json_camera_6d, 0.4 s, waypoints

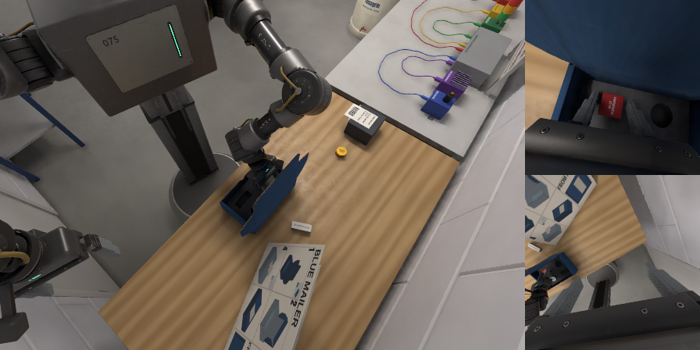R -322 168 461, 2 44 90, -85 48 -22, 110. L 45 49 955, 42 67 61, -63 70 -33, 50. Base. Camera 927, -2 -44 -90
{"right": {"position": [-0.322, 0.168, 0.461], "rotation": [0.529, 0.759, -0.380, -0.849, 0.481, -0.221], "gripper": 0.110}, "left": {"position": [0.045, 0.049, 0.955], "rotation": [0.646, 0.244, -0.723, -0.634, 0.699, -0.331], "gripper": 0.050}, "base": [0.000, 0.000, 0.000]}

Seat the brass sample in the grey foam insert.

{"right": {"position": [-0.322, 0.168, 0.461], "rotation": [0.529, 0.758, -0.381, -0.848, 0.481, -0.221], "gripper": 0.110}, "left": {"position": [0.054, 0.003, 0.905], "rotation": [0.645, 0.247, -0.723, -0.637, 0.696, -0.331], "gripper": 0.068}, "base": [0.000, 0.000, 0.000]}
